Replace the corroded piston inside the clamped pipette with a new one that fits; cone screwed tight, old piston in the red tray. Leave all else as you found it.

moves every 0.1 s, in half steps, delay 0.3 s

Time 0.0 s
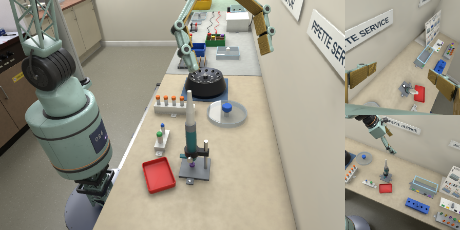C538 R528557369520582447407499463176e412431441

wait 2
R500500498 B500501500
R498500494 B500503500
R498500492 B500504500
R498500490 B500505500
R497500486 B500506500
R497500486 B500508500
R497500484 B500509500
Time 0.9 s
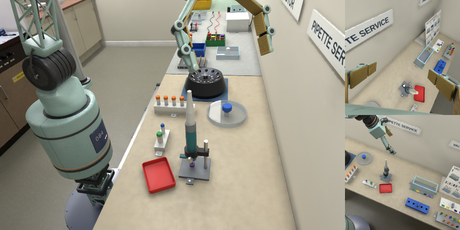C538 R528557369520582447407499463176e412431442

R497500482 B500509500
R495500478 B500510500
R495500476 B500512500
R495500476 B500513500
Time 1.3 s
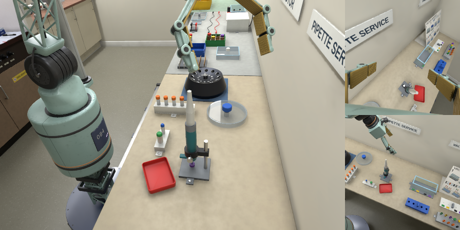C538 R528557369520583447407499463176e412431444

R495500476 B500513500
R493498472 B500514500
R495500472 B500515500
R495500472 B500515501
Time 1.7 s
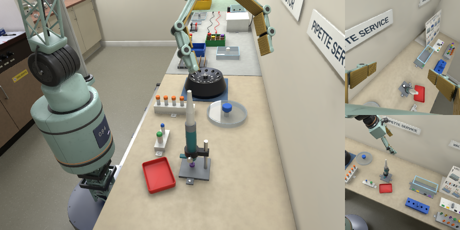C538 R528557369520583447407499463176e413431448

R493500470 B500516501
R494498466 B500516500
R495498468 B500517500
R494500466 B500517500
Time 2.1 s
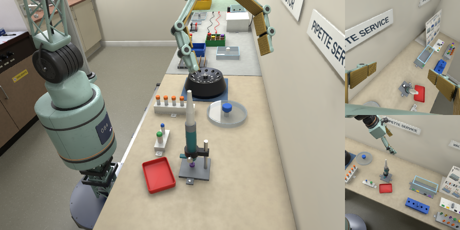C538 R528557369520583447407499463176e415431452

R493500468 B500517500
R493500468 B500517500
R492500466 B500517500
R493500468 B500516500
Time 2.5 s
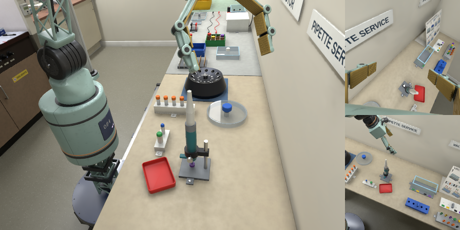C538 R528557369520583448407499463176e417432457

R493500468 B500516500
R493500468 B500516500
R493500470 B500516500
R493498470 B500516500
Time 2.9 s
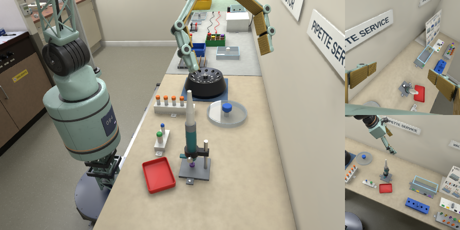C538 R528557369520583447407499463176e419432461

R495500470 B500515500
R495500474 B500514501
R495500474 B500513501
R495500476 B500512500
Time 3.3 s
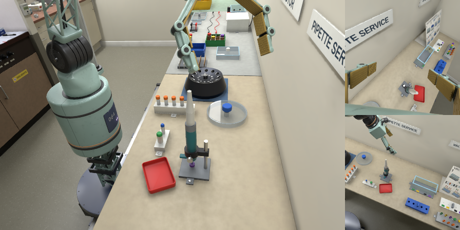C538 R528557369520583447407499463176e421433465

R495500478 B500511500
R495500480 B500510500
R497500482 B500510500
R497500484 B500509500
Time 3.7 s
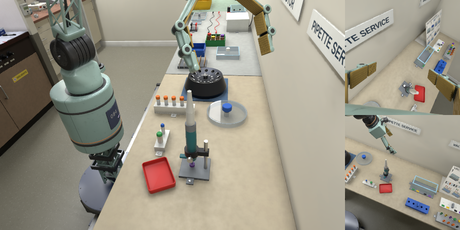C538 R529557369520583447407499463176e422433469

R499500486 B500507500
R499500488 B500506500
R498500490 B500505500
R498500494 B500504500
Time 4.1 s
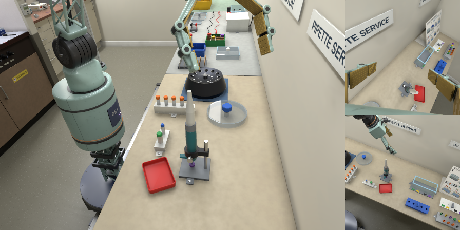C538 R529557369520583447407499463176e424433471

hold
R498500498
hold
hold
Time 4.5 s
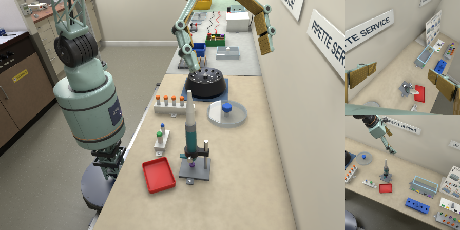C538 R529557369520582447407499463176e424434473

hold
R486504505506514496460
R472508509514526495460
R470508509516530493460
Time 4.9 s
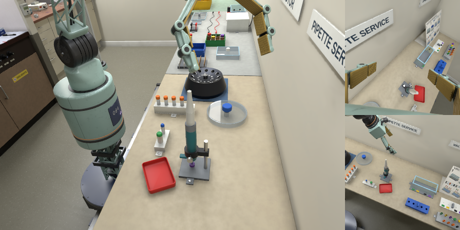C538 R528557369520582447407499463176e424434473

R474508507518532493460
R478506507518532493460
R480506507518530495460
R480506507516530495460
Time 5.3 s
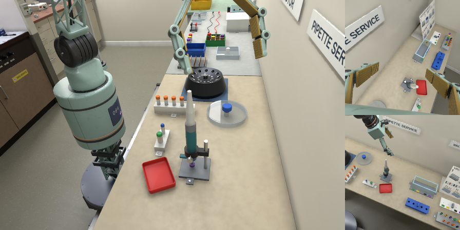C538 R524558371516586451403505478156e423434472

R480506505516532495460
R480504505518532495460
R482504505518530495464
R482506505518530497500
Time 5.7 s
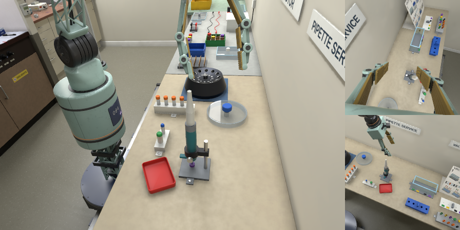C538 R519560372510591459401512502099e424434470

R482504505518532497500
R482506507520532497500
R480506507520530497500
R480506505520530499500
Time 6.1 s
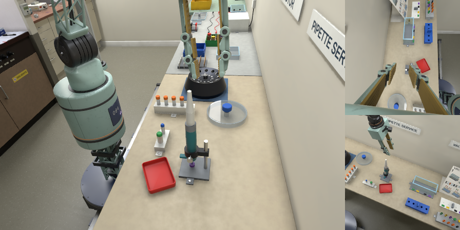C538 R515560373506595468404515524049e425435467

R480506505520530499500
R478506507520530499500
R476508509520528501500
R478508507518522503500
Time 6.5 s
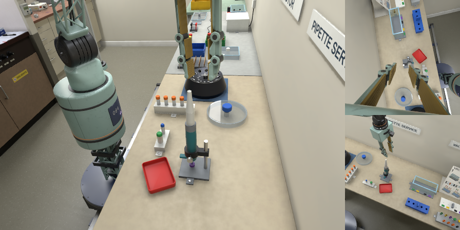C538 R511562375502598483415511551048e426436463

R480506505514516503500
R486502503508510500500
R492502502
hold
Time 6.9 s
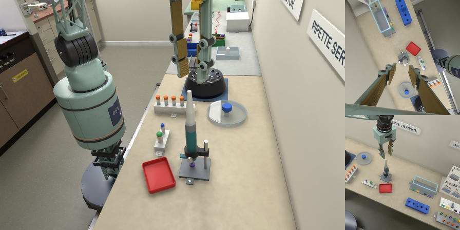C538 R506563377500600496427503568048e426438458

hold
hold
R500534502500512500500
R500566504500526500500
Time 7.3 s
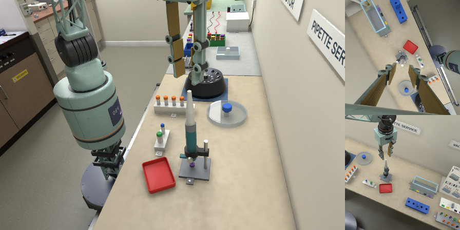C538 R504564377501600500430501572048e426438456

R502578502500532500500
R500570502500534500500
R500564500500536500500
R500564500500536500500
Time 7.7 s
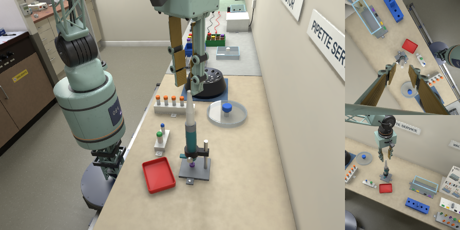C538 R504571377500600500437500578048e428439455

R500564500500536500500
R500566500498536498500
R500566500498530498500
R500562500500524500500
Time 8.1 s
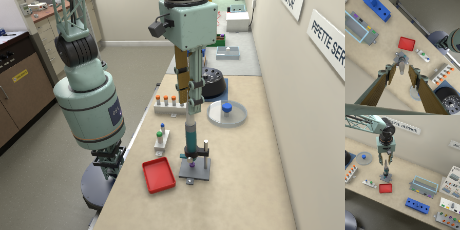C538 R504588378499600501463499593048e432442450

R500546500500514500500
R500530500
R498512502
R500506500
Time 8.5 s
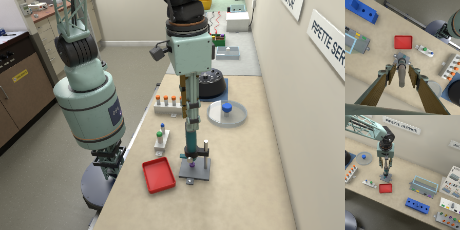C538 R504602377500600501484499599048e437446445

R500502500500502500500
hold
hold
R500500500500498500472
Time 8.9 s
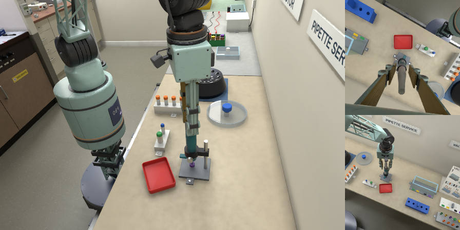C538 R504605377500600500485500599048e439447444

hold
R500500500500500500500
hold
hold
hold
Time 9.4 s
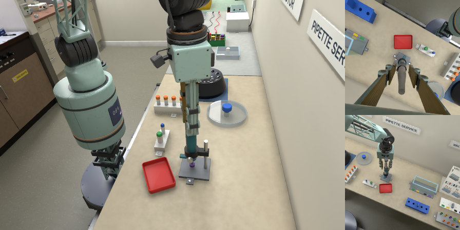C538 R504604377500600500485500599048e439447443

hold
hold
hold
hold
hold
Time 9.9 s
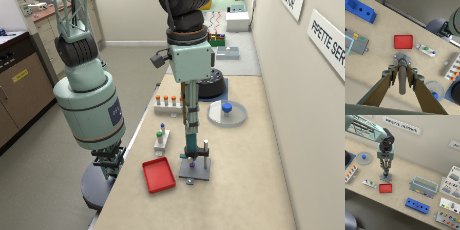C538 R504604377500600500485500599031e439447443

hold
R500500504500466500500
R500500504500432500500
R500500504500418500500
R500500504500418500500
R500500504500418500500
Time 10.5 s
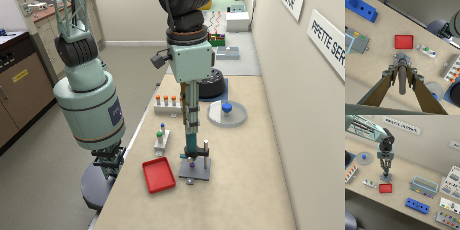C538 R504604377500600500476500597030e439447443

R500500504500418500500
R500500504500418500500
R500500504502420500500
R498500504502420500500
